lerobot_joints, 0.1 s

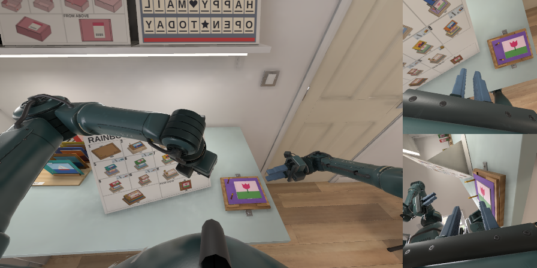R joints 71 48 -113 54 -3 88 -39, 451 -250 84, -22 95 -23, 6 -22 -97, 39. L joints 91 25 -85 129 -107 96 78, 360 39 224, 35 -4 -94, -39 -91 -11, 16. Torso joints 438. Base. Head 4 39. Camera 115 6 557, 78 5 -63, 7 -100 0
{"right_j1.pos": 70.5, "right_j2.pos": 47.9, "right_j3.pos": -113.2, "right_j4.pos": 53.9, "right_j5.pos": -2.9, "right_j6.pos": 88.4, "right_j7.pos": -39.5, "right_grip.pos": 35, "left_j1.pos": 90.7, "left_j2.pos": 24.9, "left_j3.pos": -85.1, "left_j4.pos": 128.6, "left_j5.pos": -106.8, "left_j6.pos": 96.3, "left_j7.pos": 77.8, "left_grip.pos": 14, "t1.pos": 438.4, "forward.pos": 0.0, "left.pos": 0.0, "turn_left.pos": 0.0, "pan.pos": 3.9, "tilt.pos": 39.0}

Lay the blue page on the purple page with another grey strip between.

{"right_j1.pos": 75.9, "right_j2.pos": 53.3, "right_j3.pos": -113.0, "right_j4.pos": 69.3, "right_j5.pos": -6.3, "right_j6.pos": 80.0, "right_j7.pos": -41.5, "right_grip.pos": 18, "left_j1.pos": 93.8, "left_j2.pos": 32.6, "left_j3.pos": -80.3, "left_j4.pos": 129.3, "left_j5.pos": -97.9, "left_j6.pos": 96.4, "left_j7.pos": 62.5, "left_grip.pos": 14, "t1.pos": 437.5, "forward.pos": 0.0, "left.pos": 0.2, "turn_left.pos": 0.0, "pan.pos": 3.9, "tilt.pos": 38.9}
